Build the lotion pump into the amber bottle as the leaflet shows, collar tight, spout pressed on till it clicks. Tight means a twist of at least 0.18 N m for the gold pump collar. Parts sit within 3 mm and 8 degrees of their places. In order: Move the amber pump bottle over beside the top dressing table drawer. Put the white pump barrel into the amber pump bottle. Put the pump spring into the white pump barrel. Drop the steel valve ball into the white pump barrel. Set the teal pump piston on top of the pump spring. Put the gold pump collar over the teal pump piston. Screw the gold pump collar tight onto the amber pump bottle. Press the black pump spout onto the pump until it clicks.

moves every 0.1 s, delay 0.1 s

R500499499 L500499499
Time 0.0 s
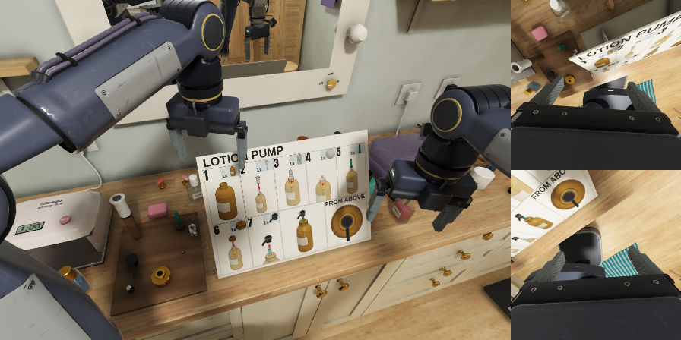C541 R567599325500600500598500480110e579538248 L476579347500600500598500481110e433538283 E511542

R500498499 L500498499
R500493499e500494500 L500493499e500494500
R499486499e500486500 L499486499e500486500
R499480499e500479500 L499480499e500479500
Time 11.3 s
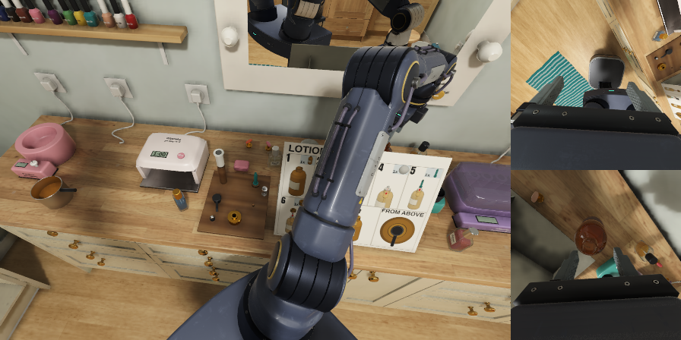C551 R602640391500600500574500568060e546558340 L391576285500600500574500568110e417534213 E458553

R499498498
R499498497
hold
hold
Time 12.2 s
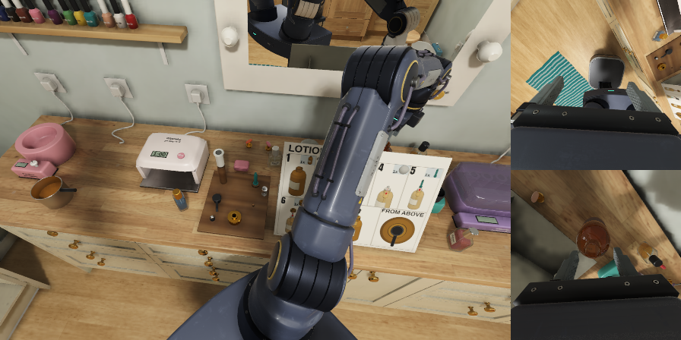C551 R600644389500600500574500568060e546558340 L391576285500600500574500568110e417534213 E458553

R499511498
hold
hold
hold
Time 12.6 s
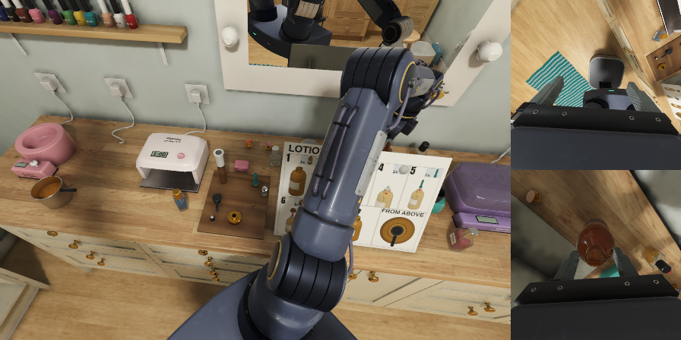C551 R599649389500600500574500568060e546559341 L391576285500600500574500568110e417534212 E458553

R500499498500500500460
hold
hold
hold
hold
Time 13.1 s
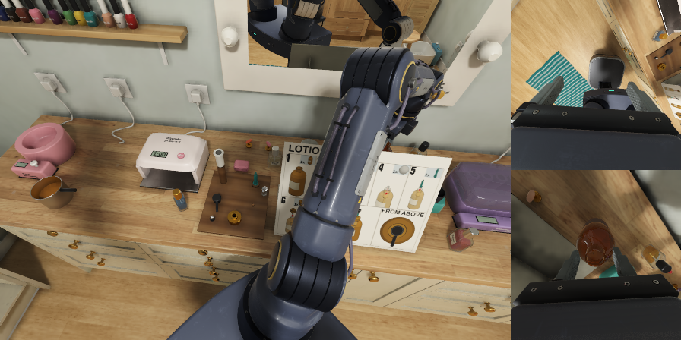C551 R599649389500600500574500567049e546559341 L391576285500600500574500568110e417534212 E458553

hold
hold
hold
R500491499
R500476499
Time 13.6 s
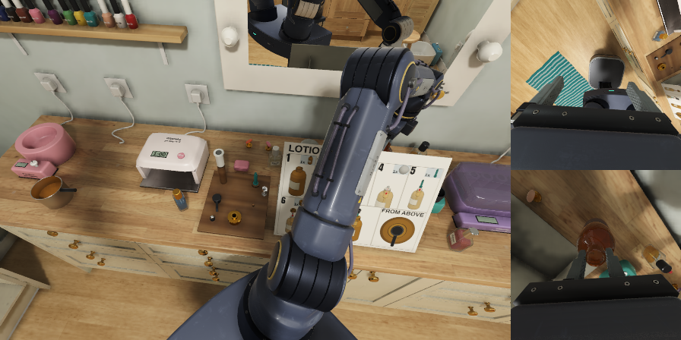C551 R599649389500600499574500567033e546559341 L391576285500600500574500568110e417534213 E458553

R500459499
R500445498
R500439499
R501438499
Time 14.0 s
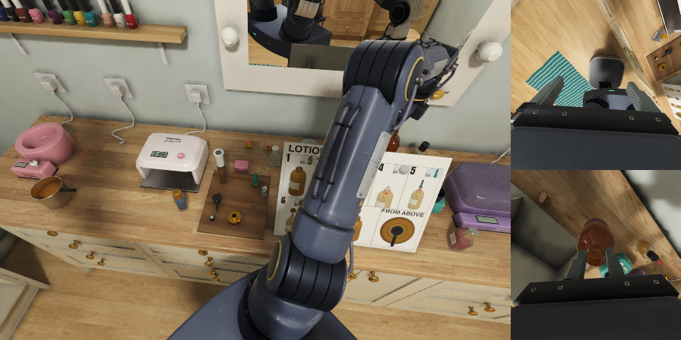C551 R599632389500600499574501568033e545554337 L391576285500600500574500568110e417534212 E458553

R497440499
R492441499e495491492
R479448502e490489491
R462462504e484485486
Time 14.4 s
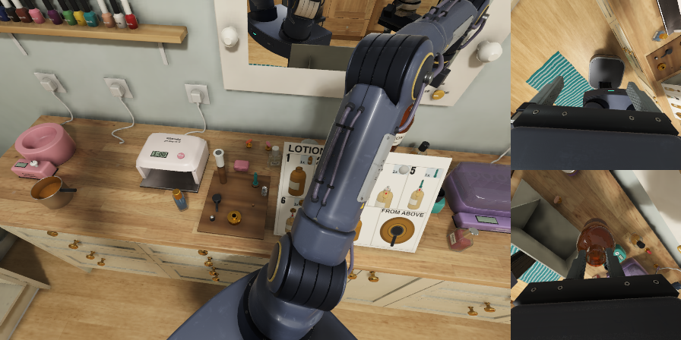C551 R597608389500600499574501567033e543550333 L391576285500600500574500568110e417534212 E458553

R448477506
R442489506
R441496506
R441499506
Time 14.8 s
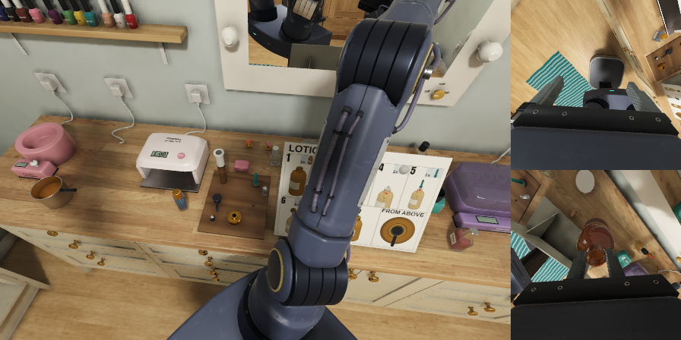C551 R576600392501600500574500567033e537543326 L391576285500600500574500568110e417534212 E458553

R442498506
R440498506
R441498506
R441498506
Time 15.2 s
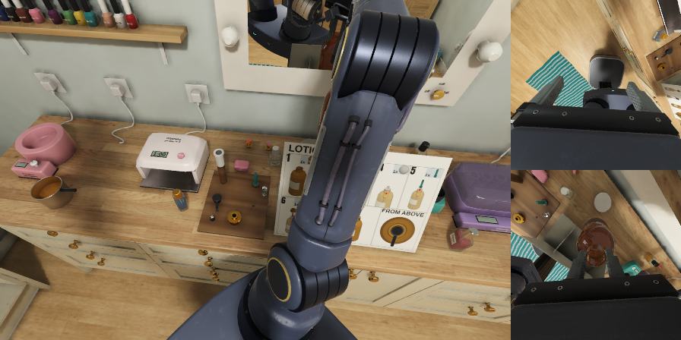C551 R551600395500600500574500567033e533539320 L391576285500600500574500568110e417534212 E458553

R441498504
R441498501
R440498496
R442498490
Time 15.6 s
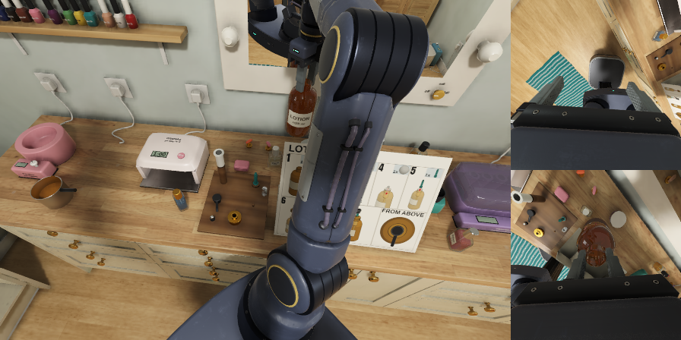C551 R527600397500600500574500567033e529538319 L391576285500600500574500568110e417534212 E458553

R443498484
R444498478
R446497475
R445498474
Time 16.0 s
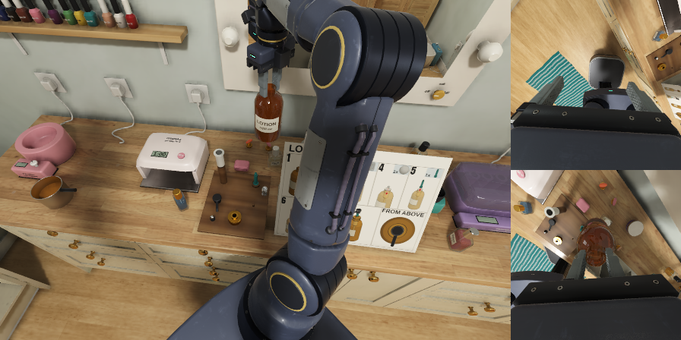C551 R503600390500600500574500567033e526536316 L391576285500600500574500568110e417534212 E458553

R445498474
R445498474
R446498475
R447498475
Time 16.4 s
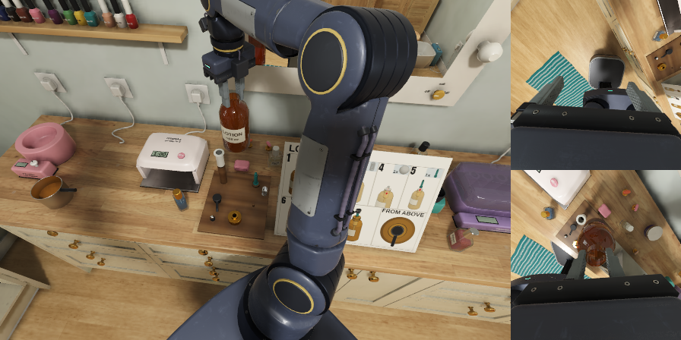C551 R481600380500600500574500567033e523535314 L391576285500600500574500568110e417534212 E458553

R447498475
R446498474e472501499
R447499475
R445501474
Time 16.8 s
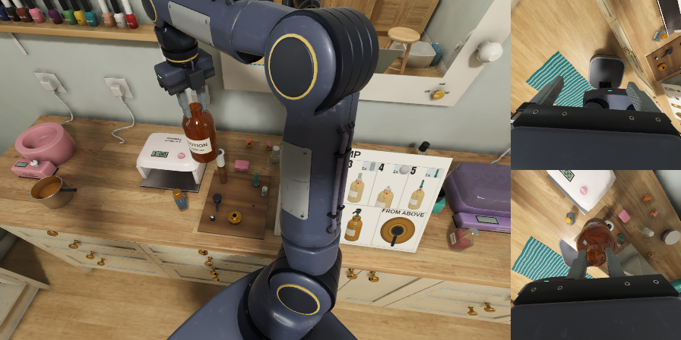C551 R458600370500600500574500567033e514535314 L391576285500600500574500568110e417534212 E458553

R446504475
R447509475
R451515476
R452522477
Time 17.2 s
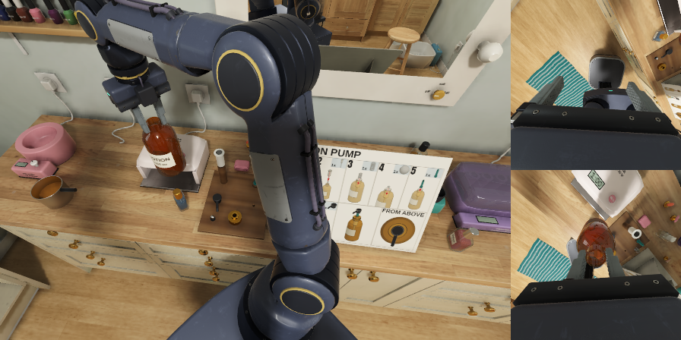C551 R436603360500600500574500567033e501538314 L391576285500600500574500568110e417534212 E458553

R457531480
R464539483
R471546486
R478550489
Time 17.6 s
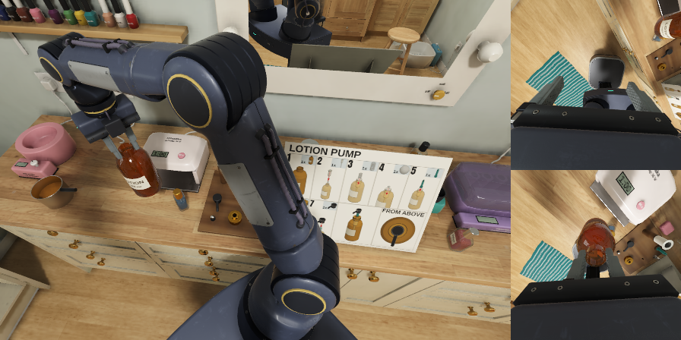C551 R418618352500600500574500567033e487543314 L391576285500600500574500568110e418534212 E458553

R485552492
R492552495
R497543498
R500532499
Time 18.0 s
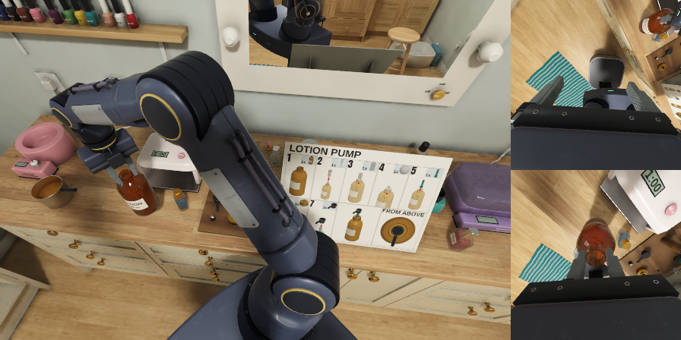C551 R412640349500600500574500567033e477549316 L391576284500600500574500568110e418534212 E458553

R501517499
hold
hold
hold
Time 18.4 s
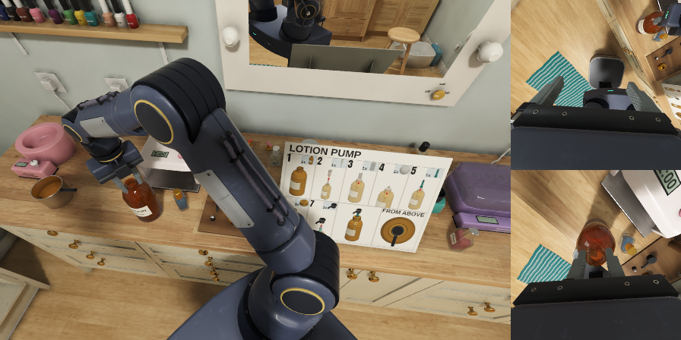C551 R412647349500600500574500567033e474552317 L391576284500600500574500568110e418534212 E458553

hold
hold
R502498501
R503499501
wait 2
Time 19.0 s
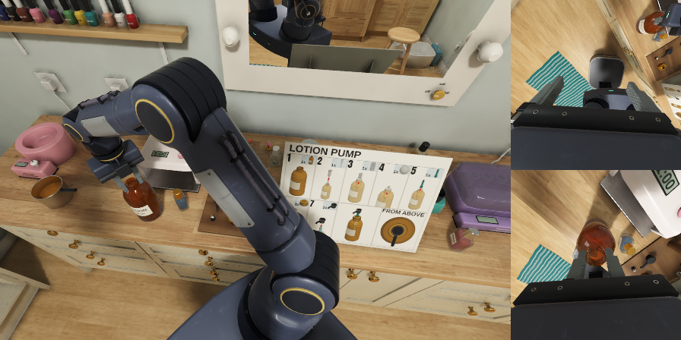C551 R412647350500600500574500568033e474552317 L391576284500600500574500568110e418534212 E458553

R501498499
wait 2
R501500499
R501502500
R501503500
R501504500
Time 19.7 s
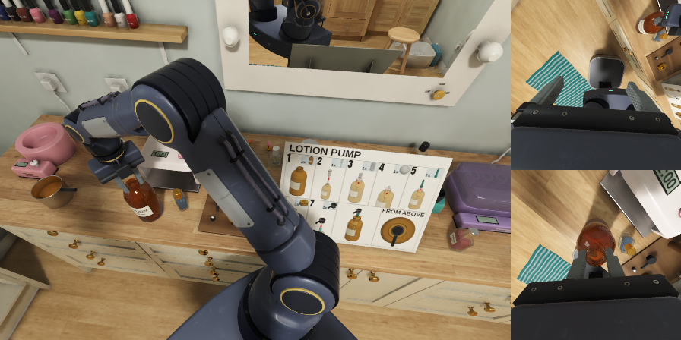C551 R412648350500600500574500567033e474552317 L391576284500600500574500568110e418534212 E458553

R501504499
R501504499
R501498499
hold
hold
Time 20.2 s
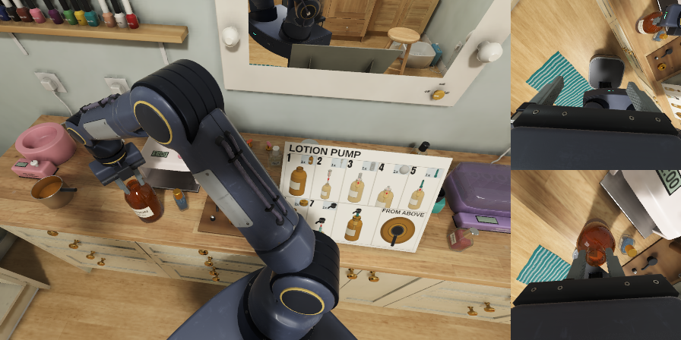C551 R412649350500600500574500567033e473553318 L391576285500600500574500568110e418534212 E458553

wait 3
R501498500500500500522
R501499499
hold
hold
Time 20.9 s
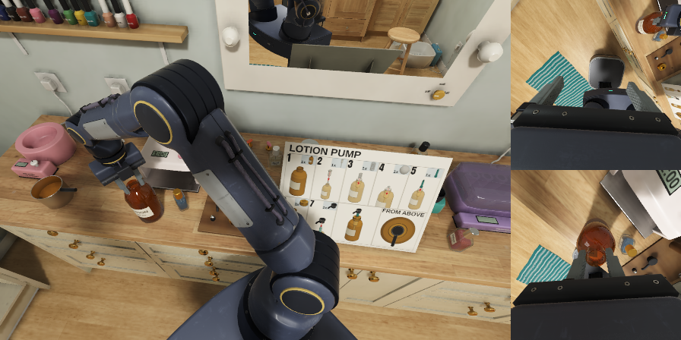C551 R412649349500600500574500567039e473553318 L391576284500600500574500568110e418534212 E458553

hold
R501500500
hold
R503492500 L502503503504503501500
R505480501 L503508509509507502500
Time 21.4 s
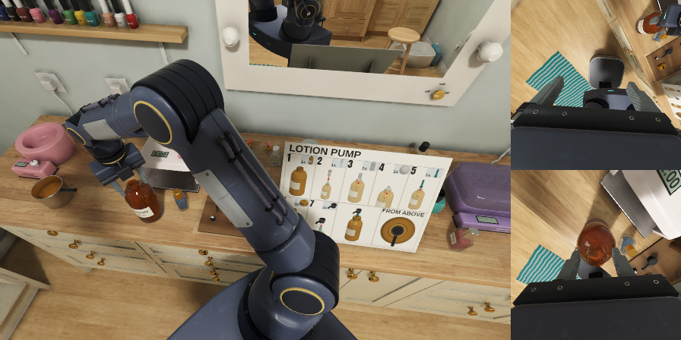C551 R412649349500600500574500567055e473553318 L391576285500600501574500567110e418534212 E458553

R515473507 L505515515513510502500
R529474515 L506521520515511502500
R541479523 L507525524515512503500
R546486525 L508526526515511503500
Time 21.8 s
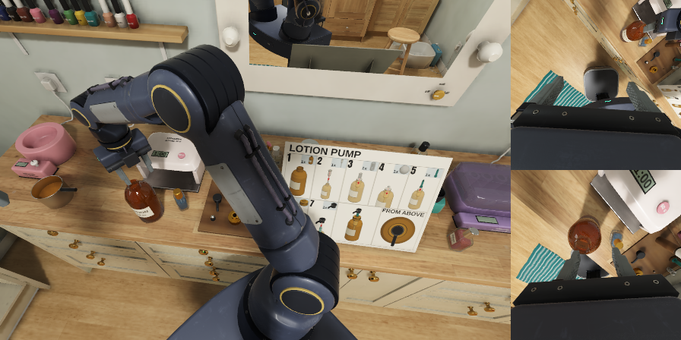C551 R420639354500600500574500567055e480548318 L393584292498598519583491555110e419534208 E458553

R548492525 L509527527515511503500
R548495524 L508527526515511503500
R548497525 L508527525515512503500
R548499526 L508528526516512502500
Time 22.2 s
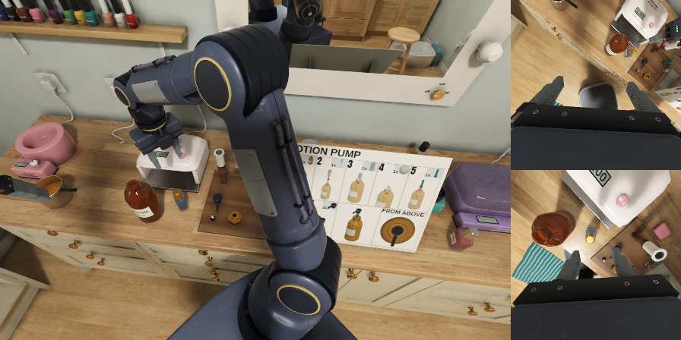C551 R440636365500600500574500568055e493543320 L396595303499592539591485538110e419534205 E458553

R547501525 L508527526516511502500
R549503525 L508528526516511503500
R546504524 L509527525515512503500
R542506522 L509527525515512502500
